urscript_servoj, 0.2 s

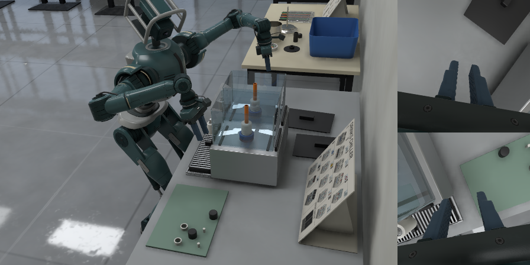R joints 129 69 -110 108 -82 87 34, 458 -337 267, 31 3 -95, 8 -100 0, 40. L joints 123 66 -106 109 -80 95 -109, 432 328 243, 13 4 -99, 49 -87 3, 18. Torso joints 267. Base. Camera 1195 -1468 1158, -46 70 -55, 85 51 -7
servoj([2.2500, 1.2010, -1.9161, 1.8896, -1.4264, 1.5148, 0.5852]) # right
rq_move(163) # right
servoj([2.1481, 1.1558, -1.8521, 1.9018, -1.3928, 1.6580, -1.8992]) # left
rq_move(214) # left
set_torso([0.267])
set_base([0.000, 0.000, 0.0000])

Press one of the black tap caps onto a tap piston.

servoj([2.1761, 1.1916, -1.9866, 1.7574, -1.4797, 1.3994, 0.4596]) # right
servoj([2.1489, 1.1550, -1.8519, 1.9009, -1.3920, 1.6592, -1.8994]) # left
set_base([0.000, 0.000, -0.0002])
